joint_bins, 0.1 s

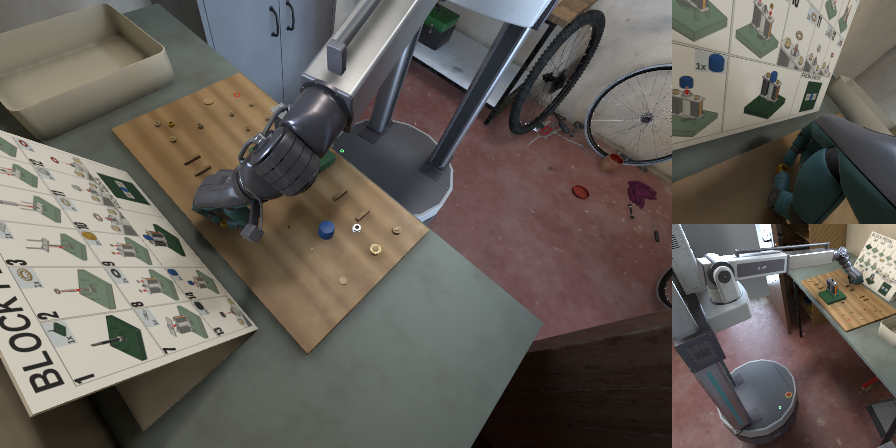R joints -5 76 308 -40 -70 87, 867 -34 822, 1 -2 -100, 34 -94 3, 0, tips 18 35 104, 19 59 104, 6 34 80, -8 30 72, -18 32 65. Torso joints 704. Base. Camera 1009 247 1325, -46 -21 -86, -57 81 11

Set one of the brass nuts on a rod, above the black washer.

129 129 118 129 135 117 0 128 128 128 128 128 128 128 128 128 128 128 128 128 128 128 128 128 128 128
